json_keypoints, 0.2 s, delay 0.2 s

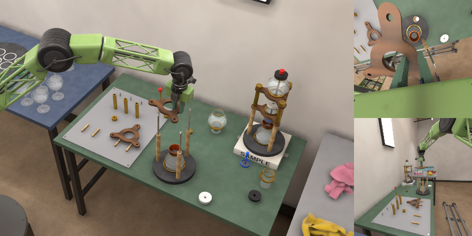R 1020 -222 354, -1 1 -100, 68 -74 -1, 22. Base. Camera 559 -1426 1556, 26 67 -69, 95 -32 4
{"arm": {"points": [1020.8, -223.5, 474.1, 1005.7, -206.8, 354.3, 1034.2, -237.9, 353.8]}, "base": [0.0, 0.0, 0.000]}

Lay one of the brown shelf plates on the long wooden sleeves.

{"arm": {"points": [1028.5, -227.3, 463.8, 1017.1, -214.2, 343.9, 1039.1, -238.3, 343.7]}, "base": [0.1, -0.1, -0.001]}
